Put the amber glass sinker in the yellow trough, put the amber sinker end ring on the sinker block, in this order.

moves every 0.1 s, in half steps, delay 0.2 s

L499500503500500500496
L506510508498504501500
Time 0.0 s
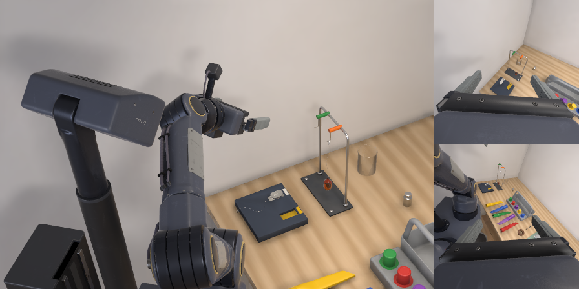C541 R513732402527552581594468489110e420699361 L493737548545555570582505443110e469712429

R499498503 L518524517496508502489
L530544532495514503500
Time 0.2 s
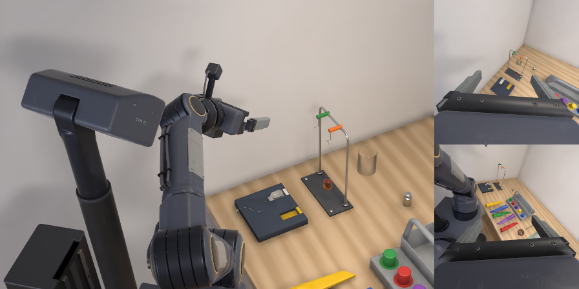C541 R513732401527552581594468489110e420699361 L493737548545555570582505443110e469712429

L541562544494520506482
L549574551492524506500
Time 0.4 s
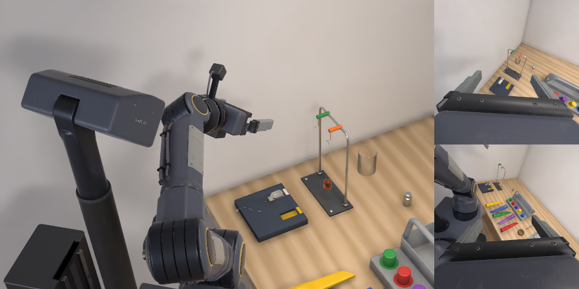C541 R513732402527552581594469489110e420699361 L496740550547557567580505440106e467710432

L552574552492524506492e468448612
L552574552494524506500e479454622
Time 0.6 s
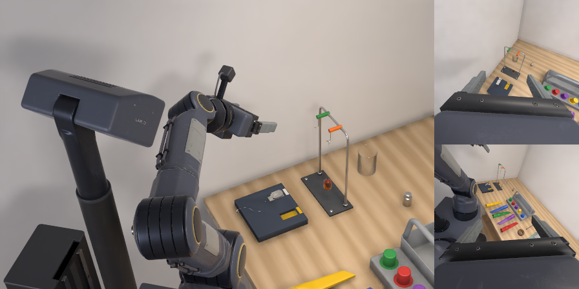C541 R513731402527552581594468489110e420699361 L501748555551560562574505433092e463705439

L551574550494524506493
L551576550492526506500
